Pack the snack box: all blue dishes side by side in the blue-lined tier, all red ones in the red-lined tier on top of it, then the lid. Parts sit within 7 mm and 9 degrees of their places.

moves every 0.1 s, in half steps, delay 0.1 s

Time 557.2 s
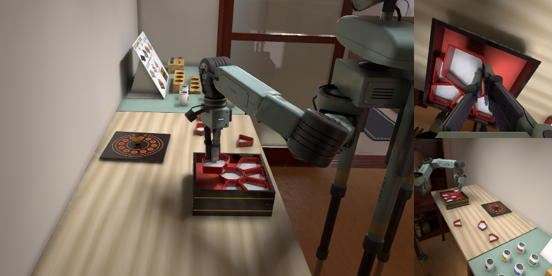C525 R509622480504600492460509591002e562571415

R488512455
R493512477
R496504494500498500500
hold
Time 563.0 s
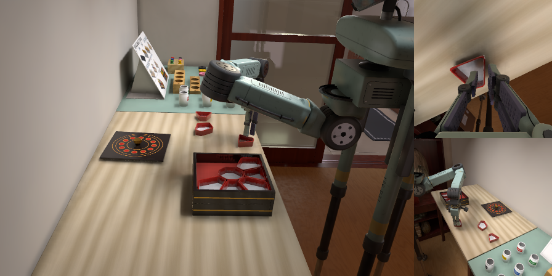C525 R546641575495600492552510585018e512571498

R500522500
R502516501
hold
hold
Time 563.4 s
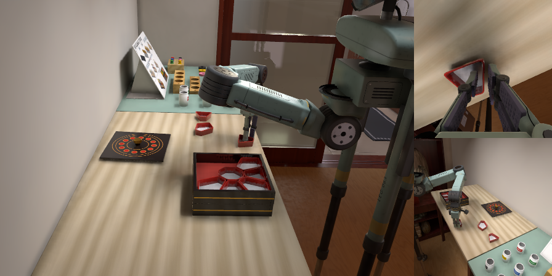C525 R546647575495600492552509585018e511573498

R500500500500500500482
hold
hold
hold
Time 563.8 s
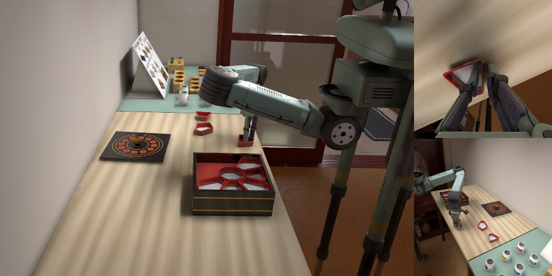C525 R546647575495600492552509585012e511573498

hold
hold
hold
hold
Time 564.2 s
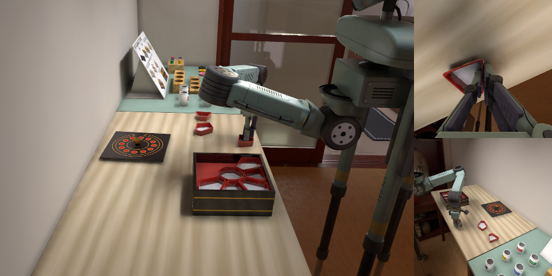C525 R546647575495600492552509585002e511573498

hold
hold
R498482499
R498460495
R492436479500498500500
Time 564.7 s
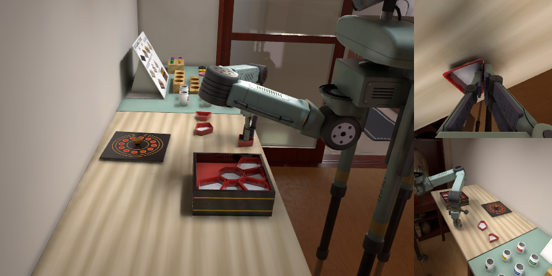C525 R546644574495600492552509585002e512572497

R482422458
R469426435500496500500
R462440416498494499500e517486398
R457456403498492499500e522500389
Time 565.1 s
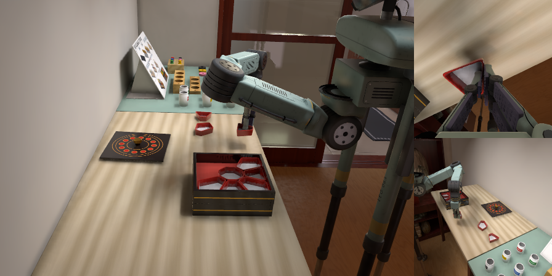C525 R541629564495600493550509586002e515566480

R455470395497492501500e529506383
R451478393497492501500e536512382
R452484391498492499500e544520384
R453490389498492499500e550526389
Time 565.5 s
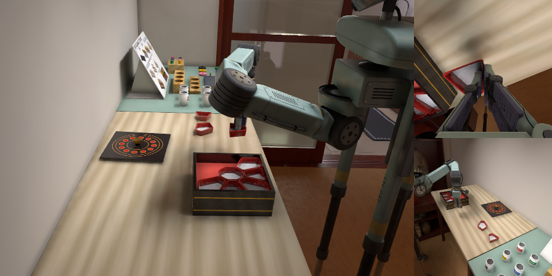C525 R531622542496600492545509589002e522569454

R452496391497494501500
R452498391497494501500e573504402
R452500391497492501500e583494409
R452500391499492502500e580508419
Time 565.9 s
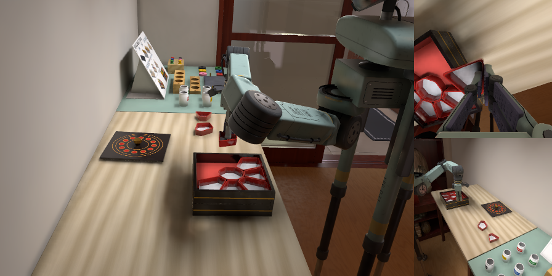C525 R521621518496600492540509591002e537571432

R453502394500494500500e585494432
R454502396498494499500e580490443
R458504405497494501500
R468510427
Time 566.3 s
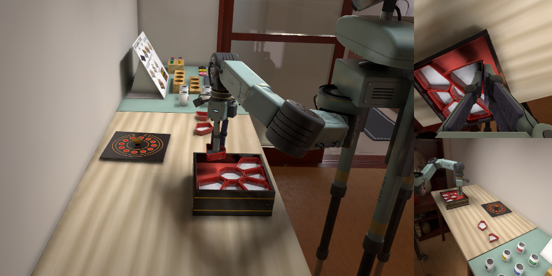C525 R512621499497600492536509593002e550571421

R480516458
R491512482
hold
hold
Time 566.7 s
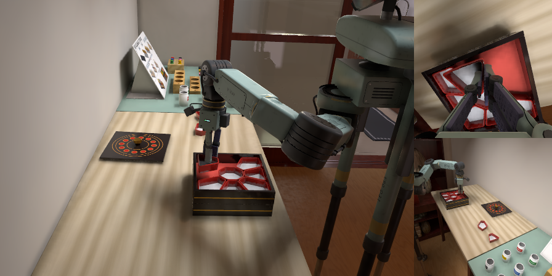C525 R507624488496600491535510593002e556575417

hold
R502504501
R502510501
R500520500
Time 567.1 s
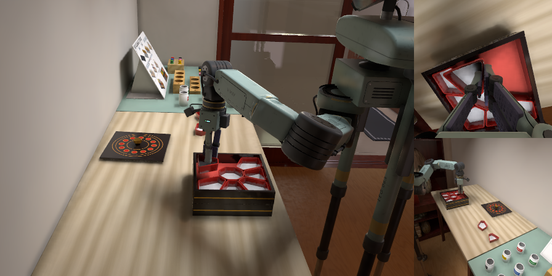C525 R507624488496600491535510593002e556575417

R500530500
R500532500
R502530501
R500526500
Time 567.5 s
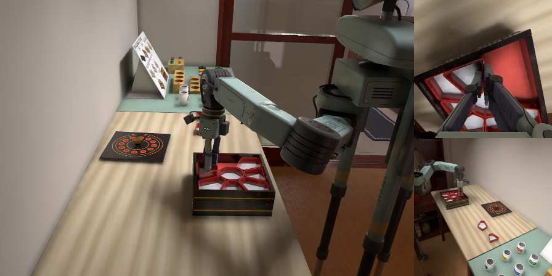C525 R507631488496600491535510593002e555578416

R501522498
hold
hold
R499500502
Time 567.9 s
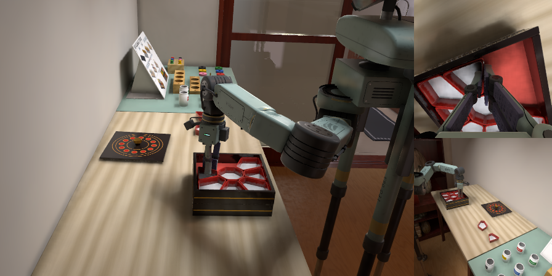C525 R507634488496600491535510593002e555579416

hold
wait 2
R500500500500500500512
hold
hold
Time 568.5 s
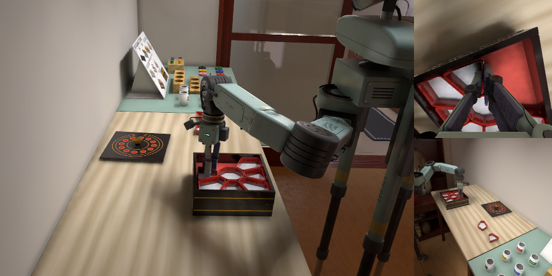C525 R507634488496600491535510593005e555579416

hold
hold
hold
R500490500
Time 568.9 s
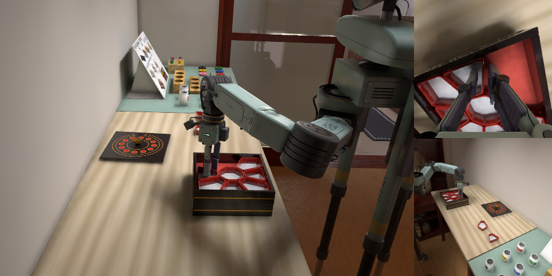C525 R507634488496600491535510593018e555579416

R500472500
R500442500
R501412498
R500408524500506500500
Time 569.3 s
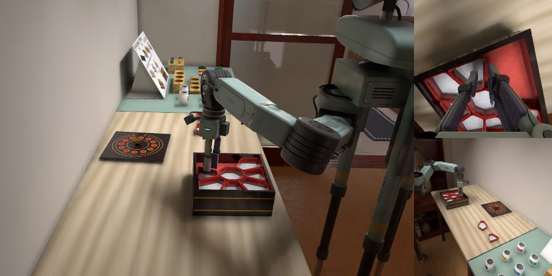C525 R507628488496600491535510593018e556576416

R499434568500518500500
R496462602500536500500
R496484611500552500500
R498494612501564498500e416504571
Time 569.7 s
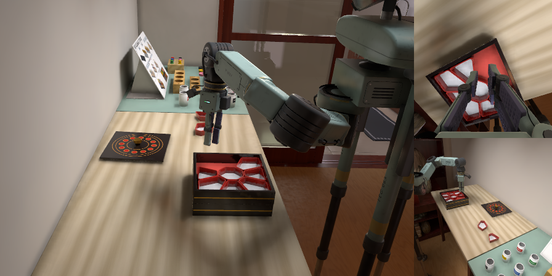C525 R507613500495599492547510588018e548567424

R497500609500568500500e419512573
R497502609500568500500
R499502610502568501500
R499504606502568501500
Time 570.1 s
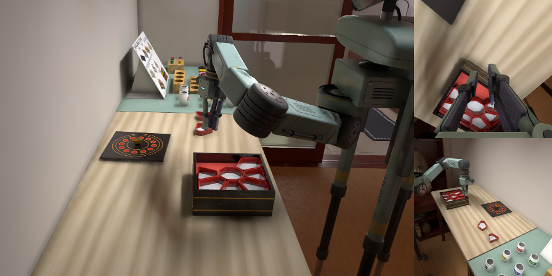C525 R507612524492600494583510554018e530568441

R498508607502570501500
R496512607500568500500
R497514605500566500500
R499518606503568499500
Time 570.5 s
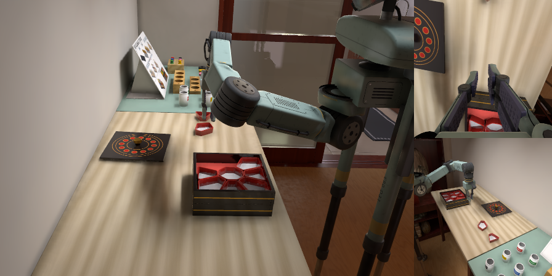C525 R506614551491600499600509500018e516571465

R498524603503568499500
R497534600502568501500
R498544598502570501500
R498558588502564501500
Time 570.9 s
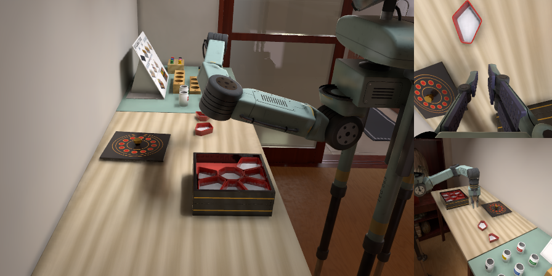C525 R506619570492600503590508456018e511576479

R499576572502554501500
R498578552502540501500e489552537
R497562525502520501500e493542514
R498540508
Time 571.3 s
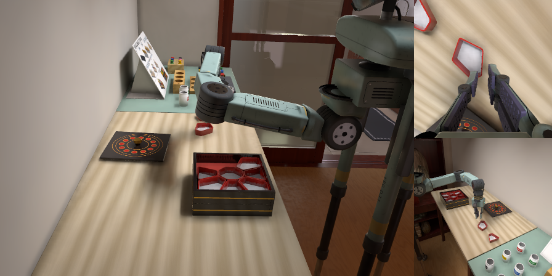C525 R506633586495600506565508425018e508585493

R500520500
R500504500502500501500
hold
hold
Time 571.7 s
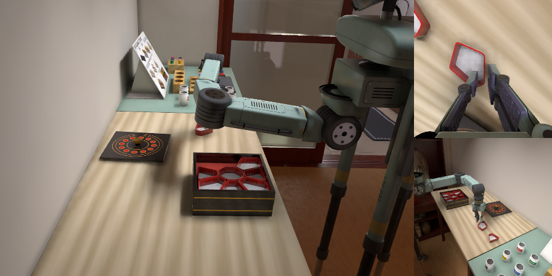C525 R506639587494600507563509423018e508588493

R500510500
R499518502
R499526502
R500528500502502501500
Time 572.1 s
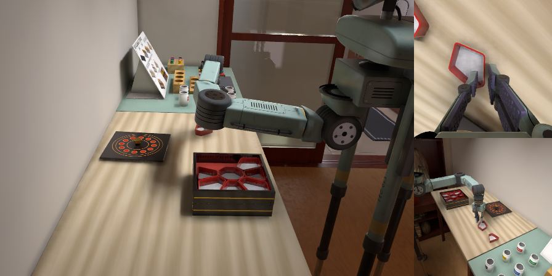C525 R506641588494600508563509423018e508590493

R500526500
R500518500
R502512501
hold
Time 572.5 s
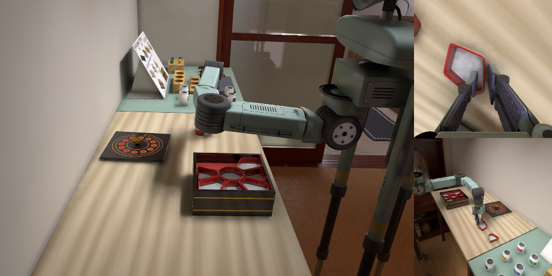C525 R506646588494599508562510422018e508592492

hold
R500500500499500502482
hold
hold
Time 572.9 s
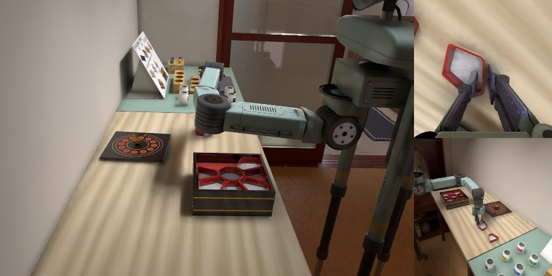C525 R506646588493599508562510422018e508592492

hold
hold
hold
hold
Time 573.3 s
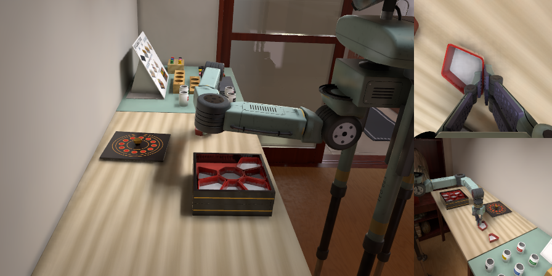C525 R506646588493599508562511422003e508592492

hold
hold
hold
R500482500
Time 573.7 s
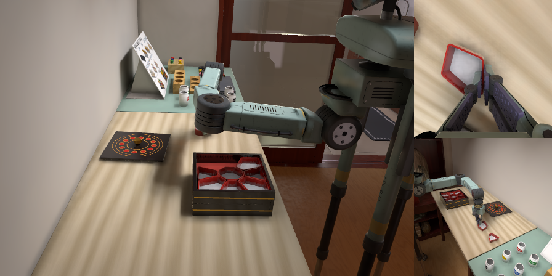C525 R506647588493599508562510422002e508592492

R500462496500498500500
R502440481500492500500
R504424462501484498500
R507426435499470497500
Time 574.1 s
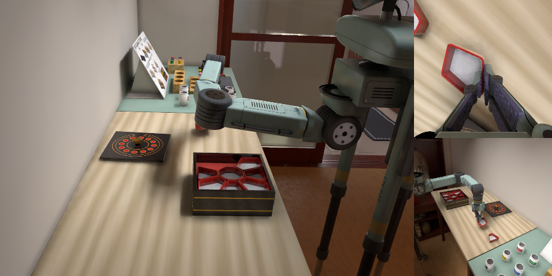C525 R507635583493599508567511426002e508586489

R508440413498458499500
R509454400500450500500
R512466395499448497500e524484407
R511476388499448497500e530490404
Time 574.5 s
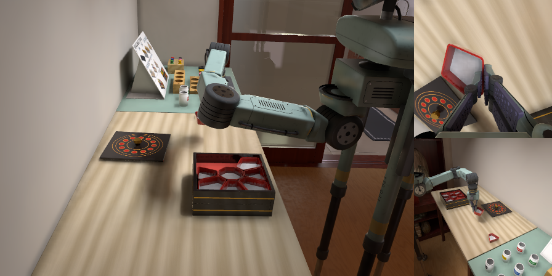C525 R509624563491599505588511453002e512579471

R512484386498448499500e537490403
R512488386498448499500
R512492386499448497500
R513496389499450497500e566478403
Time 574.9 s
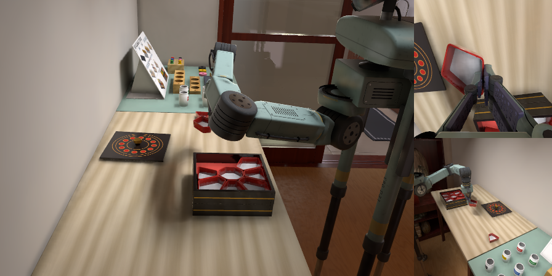C525 R511621539490599502599510489002e522578449

R513498389498448499500e582462401
R513498389500448500500e587474409
R513500389501450498500
R510504394499460497500
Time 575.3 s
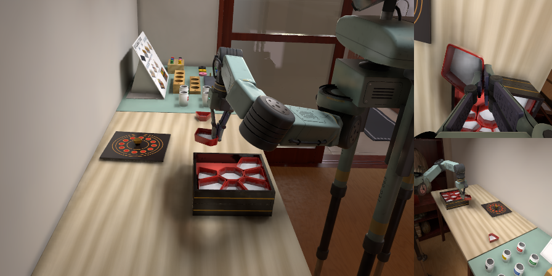C525 R513621518490599499597510523002e535573433

R509506405498468499500
R508510431498480499500
R505514456
R500510480
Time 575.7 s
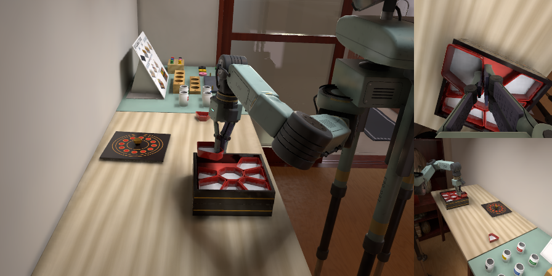C525 R515622500491600497590509542002e551576419

hold
R500500500
R500500500
hold
R500504500
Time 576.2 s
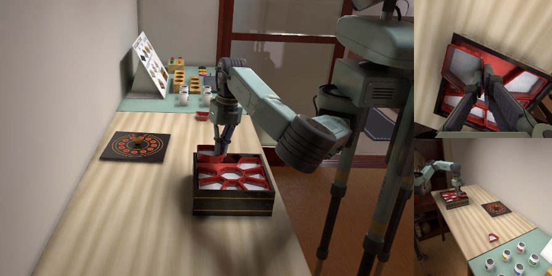C525 R515624498492600496590509542002e553577417

R501510503
R501522503
R500530500
R500534500
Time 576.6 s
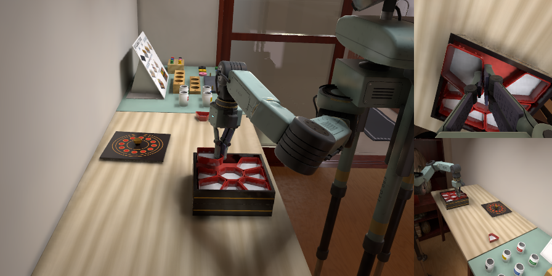C525 R515627499492600496590509542002e553578417

R500532500
R500526500
R500520500
R502512501
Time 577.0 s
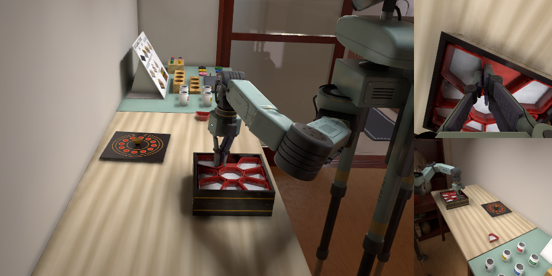C525 R515634498492600496590509542002e553582417

hold
hold
hold
R500500500500500500512
hold
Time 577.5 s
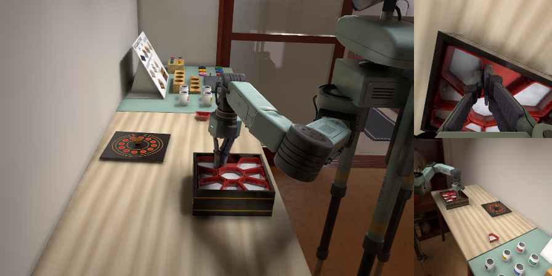C525 R515634499491600496590509542003e552582417

hold
hold
hold
hold
R500492500
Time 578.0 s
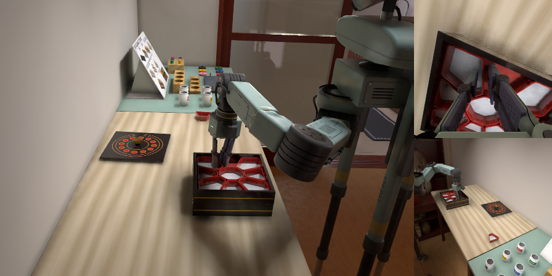C525 R515634499491600496590509542018e552582417

R500474500
R500448500
R499420502
R496420527500498500500
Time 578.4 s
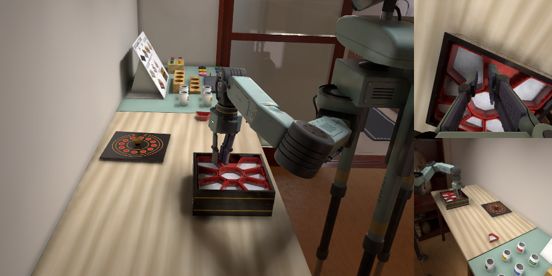C525 R515626499491600496590510542018e553576418

R492446569500494500500
R489472603501488498497
R487490616501482498500
R487496616501476498500e423460598
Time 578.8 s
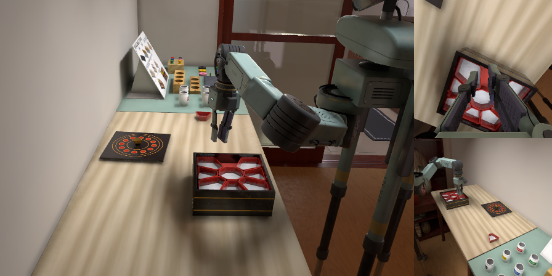C525 R514616511492600496588509546018e544568428

R487500616503470499500e416494602
R488502614503470499500e424504601
R488502614504470497500e441492602
R487500616503470499500e444504609
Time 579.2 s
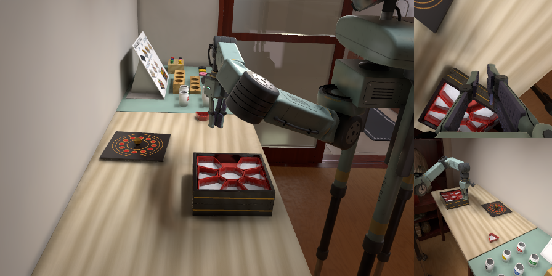C525 R511615536494600495577508563015e526563450

R488500618503468499500e447516612
R487502618504468500500e461508612
R486502615504470500500
R487502618504470500500
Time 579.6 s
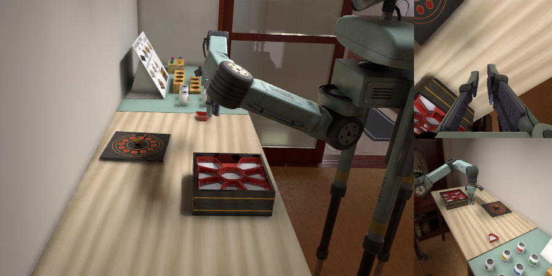C525 R509615561497600495561505579015e516564474

R487506616503470499500
R487508616504470500500
R488510614504470502500
R487516616504470502500
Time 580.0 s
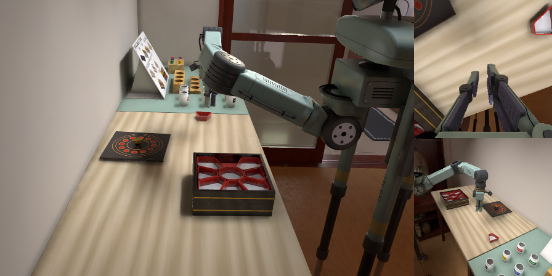C525 R507616586499600497542503591015e514564499

R486522615504468502500
R485532612504468502500
R487544607504470502500
R489558594504476502500
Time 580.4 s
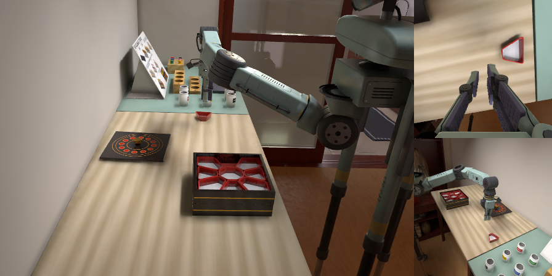C525 R504621614500600498517502598015e520570529

R489572575504482502500
R492572549504488502500
R495560524
R496540509501498503500
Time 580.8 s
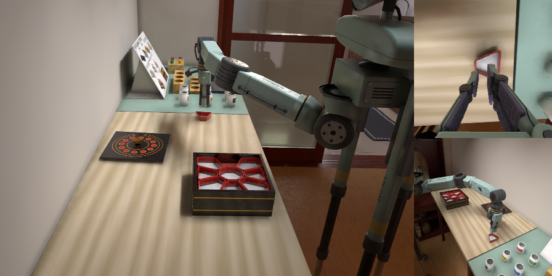C525 R503635628501600499505500600015e524579541

hold
hold
R501500498
hold
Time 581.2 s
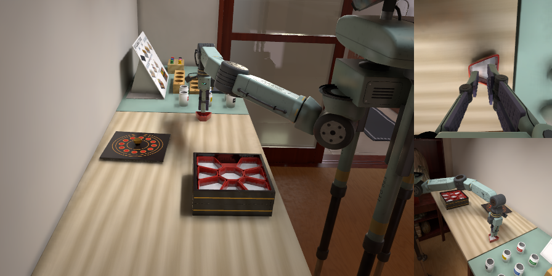C525 R503639629500600500505500600015e523579541

hold
R500508500
R500518500501500498500
R500526500
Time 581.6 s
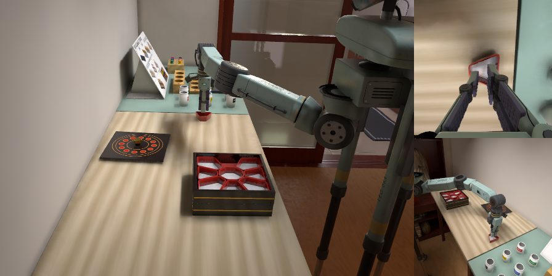C525 R503640629500600500505500600015e523580541

R500526500
R500522500
R500518500502500501523
R500512500
